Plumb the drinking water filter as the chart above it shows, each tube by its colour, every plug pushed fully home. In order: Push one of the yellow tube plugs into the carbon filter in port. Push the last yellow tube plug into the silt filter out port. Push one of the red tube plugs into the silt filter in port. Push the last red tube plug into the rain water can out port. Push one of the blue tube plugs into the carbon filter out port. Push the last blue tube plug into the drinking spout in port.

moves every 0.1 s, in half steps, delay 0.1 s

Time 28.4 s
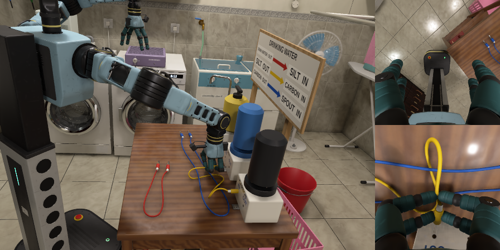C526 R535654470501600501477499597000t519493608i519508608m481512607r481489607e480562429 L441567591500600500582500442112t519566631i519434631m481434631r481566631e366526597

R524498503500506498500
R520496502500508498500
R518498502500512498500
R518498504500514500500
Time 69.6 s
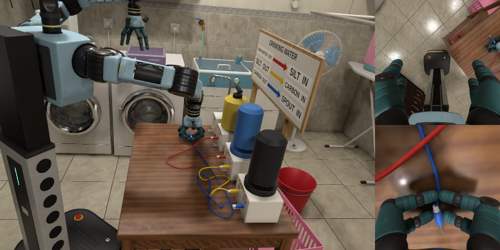C526 R517662539500600500400500495000t519494609i519509609m481514608r481487608e501570474 L441567591500600500582500442112t519566631i519434631m481434631r481566631e366526597

Rt500512489i500481483m500481484r500519484
hold
hold
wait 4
R496482500500502500500
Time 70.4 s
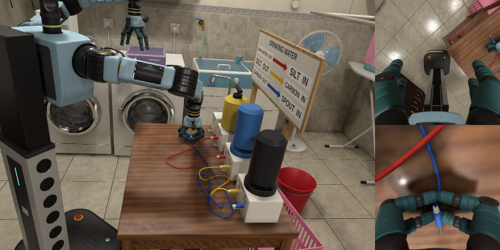C526 R517662539500600500400500495000t519495608i519507608m481512607r481489607e501570474 L441567591500600500582500442112t519566631i519434631m481434631r481566631e366526597

R494458503500508500500
R488428513500530504500
R481412524499554508500
R476416535501578512500
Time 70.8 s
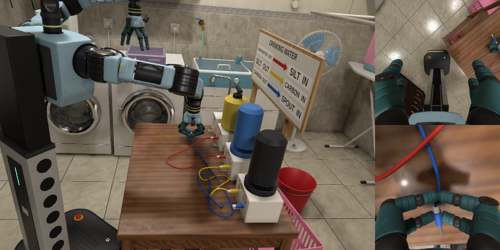C526 R516656540499600500400499504000t519495607i519507608m481512607r481489607e501568472 L442567591500600500582500442112t519566631i519434631m481434631r481566631e366526597

R475432543500594514500
R476452547504604515500e503486523
R480470550506608515500
R486486549508610513500
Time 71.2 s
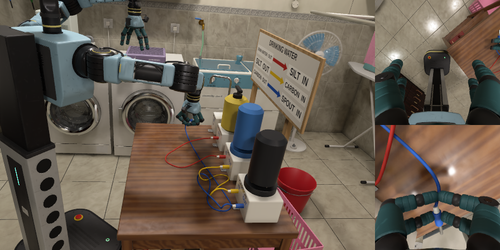C526 R512646547493600503414492551000t519495607i519507608m481512607r481489607e502566473 L441567591500600500582500442112t519566631i519434631m481434631r481566631e366526597

R492496549510610513500
R500510550513612512500
R510518550513608510500
R523524543513592506500
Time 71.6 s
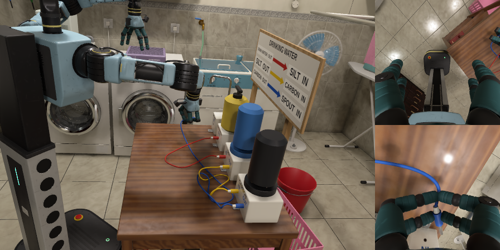C526 R512646555491599513459484590000t519495607i519507608m481512607r481489607e502566476 L441567591500600500582500442112t519566631i519434631m481434631r481566631e366526597

R532528536512574503500
R532530532510560503500e500488534
R539528525508548501500e500472546
R548524518506534499500e500476548
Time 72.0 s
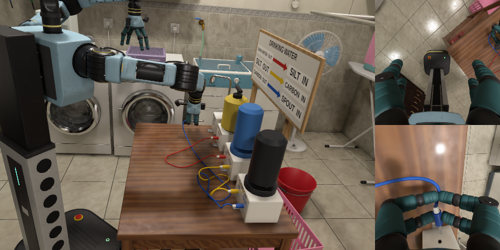C526 R516651561495598521498478598000t519495607i519507608m481512607r481489607e502567480 L442567591500600500582500442112t519566631i519434631m481434631r481566631e366526597

R547518512504522498500
hold
hold
R504500498
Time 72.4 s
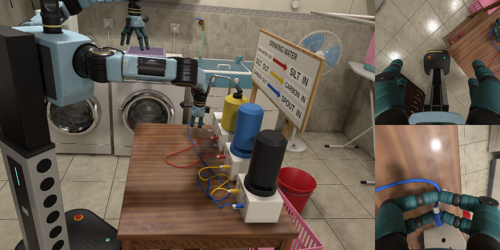C526 R523654563498597524511476597000t519495608i519507608m481512607r481489607e502565485 L442567591500600500582500442112t519566631i519434631m481434631r481566631e366526597

R498498498500500498500
hold
hold
hold
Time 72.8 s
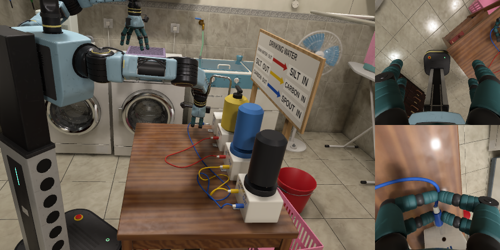C526 R523654563499597524511476597000t519494608i519507608m481512607r481489607e502565485 L441567591500600500582500442112t519566631i519434631m481434631r481566631e366526597

hold
R498498500
R492498499500498500500
R482498498500496498500
R488498497
R510498499500496498500t500513488
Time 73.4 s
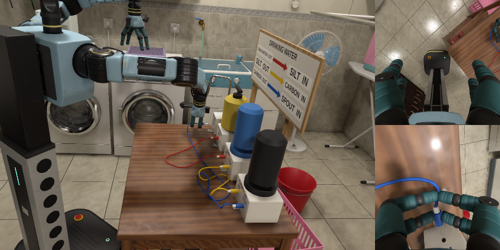C526 R522654563499597524509476597000t519494609i519507608m481512607r481489607e502565485 L441567591500600500582500442112t519566631i519434631m481434631r481566631e366526597

R528498501
R534498502
R534498502
R530498502500498498500
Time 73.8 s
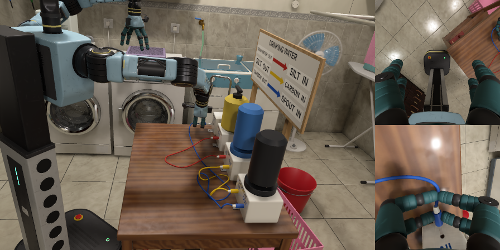C526 R526654563499597524508476597000t519494609i519507607m481512607r481489607e502565486 L441567591500600500582500442112t519566631i519434631m481434631r481566631e366526597

R528498501500494498500
R526498501500492496500
R528498499500492496500
R528498499
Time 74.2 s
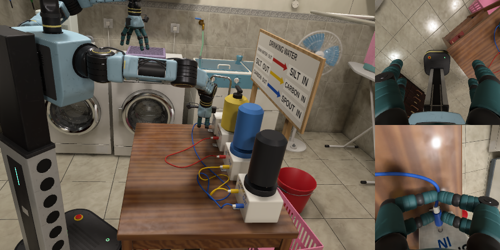C526 R531654564499597524505476597000t519494609i519507607m481511607r481489607e501566488 L441567591500600500582500442112t519566631i519434631m481434631r481566631e366526597

R532500502
R532498502
R532498502
R524500501500498500500
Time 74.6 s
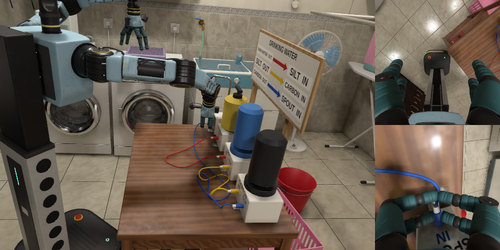C526 R535654564500597524503476597000t519494609i519507607m481511607r481488607e501568490 L441566591500600500582500442112t519566631i519434631m481434631r481566631e366526597

hold
hold
R512498501500500500500
hold
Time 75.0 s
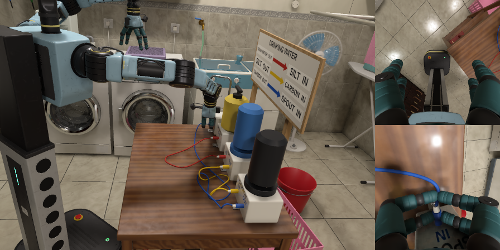C526 R536654564500597524502476597000t519494609i519507607m481511607r481488607e501569491 L440566591500600500582500442112t519566631i519434631m481434631r481566631e366526597

hold
R506498499
R500498498i500483485m500483485
Rt500507492i500489490m500488490r500513490
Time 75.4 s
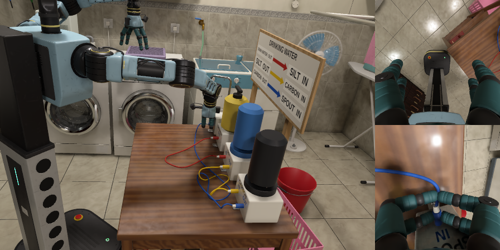C526 R536654564500597524503476597000t519494609i519507607m481511607r481488607e501568491 L441567591500600500582500442112t519566631i519434631m481434631r481566631e366526597

R500498498t500496497i500502498m500499497r500502497
Rt500488500i500511502m500507502r500493502
Rt500487501i500514503m500508502r500492502
Ri500513503m500508502r500492502
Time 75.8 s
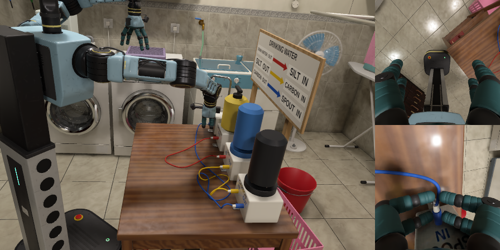C526 R536654564500597524503476597010t519486608i519512607m481515608r481485608e501568490 L441567591500600500582500442112t519566631i519434631m481434631r481566631e366526597

Rt500496500i500506501m500507501r500496500
Ri500501501m500505501r500499500
R494494499i500499500
R480484496t500501500r500501500
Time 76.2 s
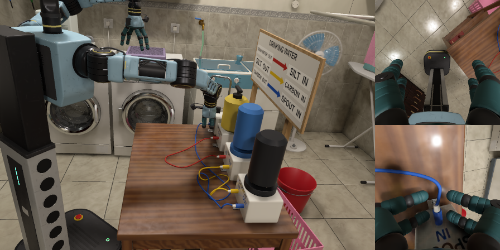C526 R536654564500597524503476597024t519480609i519520609m481522609r481480609e501568490 L441567591500600500582500442112t519566631i519434631m481434631r481566631e366526597

R461472489498498500500t500494501i500506501m500507501r500495501
R432456482496494500500t500483511i500519512m500517511r500482512
R408446477494488501500t500476520i500528522m500525521r500472522
R393436471492480501500t500465518i500536518m500534518r500463518
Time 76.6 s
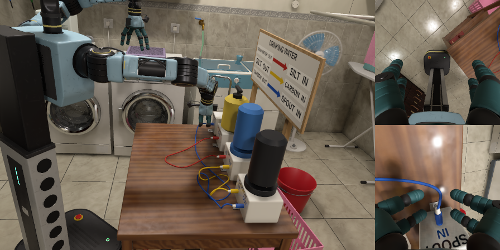C526 R530650562500597523501477597046t519469616i519530617m481533616r481470616e502565487 L442567591500600500582500442112t519566631i519434631m481434631r481566631e366526597

R387432468488474501500t500473511i500527511m500525511r500473511
R391426467484466500500i500516503m500515503r500484503
R399422468482462498500t500492500i500509500m500509500r500491500
R411420467482458498500m500505500e496466481
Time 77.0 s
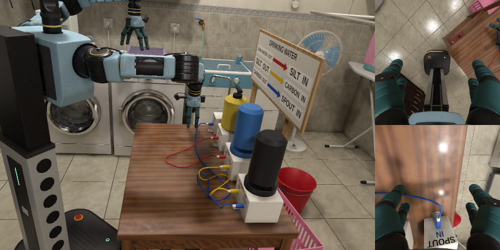C526 R513639557497599517487483598109t519437632i519562632m481562631r481438632e502559478 L441567591500600500582500442112t519566631i519434631m481434631r481566631e366526597

R421420466480458498500
R431420468480458496500
R439424470480458496500
R451434474482464496500
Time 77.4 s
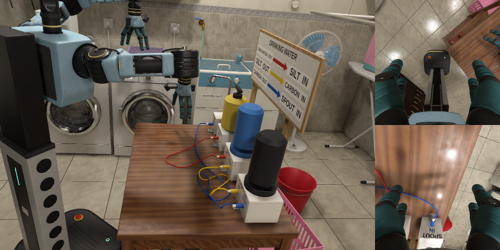C526 R501627552497600507465492594112t519434631i519566631m481566631r481434631e501555474 L441567591500600500582500442112t519566631i519434631m481434631r481566631e366526597

R462448479486470496500
R475466487490482497500
hold
hold
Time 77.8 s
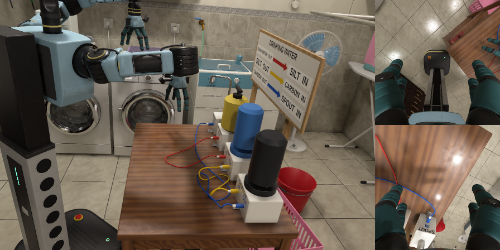C526 R496619549499600500452499588112t519434631i519566631m481566631r481434631e501552474 L441567591500600500582500442112t519566631i519434631m481434631r481566631e366526597

R496496498498498500500
hold
hold
hold
